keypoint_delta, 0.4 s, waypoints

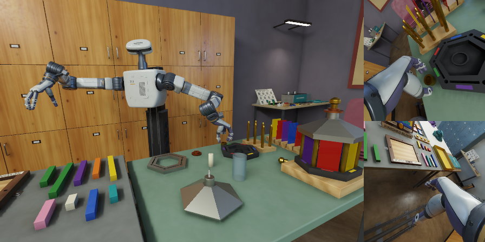R -734 86 906, 0 100 0, -36 0 -93, 96, tips 15 -12 123, 21 106 124, 4 106 125, -13 107 122, -28 104 102. L 235 327 956, 0 100 0, -92 0 -40, 50, tips 15 -14 124, 24 -79 125, 6 -79 126, -10 -40 66, -22 -39 60. Base. Camera 368, -1 21 98, 100 4 0

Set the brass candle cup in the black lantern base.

R500500500 L499515499514499507486499495t500492500i500509500m500510500r500500499l501500499 B500500500
